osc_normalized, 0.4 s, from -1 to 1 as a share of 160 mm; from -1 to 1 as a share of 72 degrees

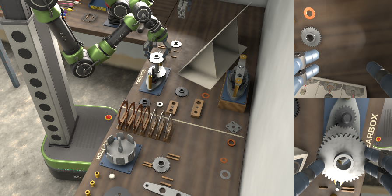R 487 -46 958, -2 0 -100, -100 1 2, 55, tips 0 -35 144, 12 38 147, -12 37 146. L 619 317 978, 0 0 -100, 42 91 0, 67, tips 0 43 145, 12 -42 147, -12 -42 147. Base. Camera 548 -1189 1863, -7 69 -72, 100 9 -1

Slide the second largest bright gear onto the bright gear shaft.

[0.016, -0.003, -0.036, 0.000, 0.000, 0.000, 0.36, 0.000, 0.000, 0.000, 0.000, 0.000, 0.000, 0.000, 0.000, 0.000, 0.000, 0.000, 0.000, 0.000, 0.000, 0.000, -0.07, 0.000, 0.000, 0.000, 0.000, 0.000, 0.000, 0.000, 0.000, 0.000, 0.000, 0.000, 0.000]
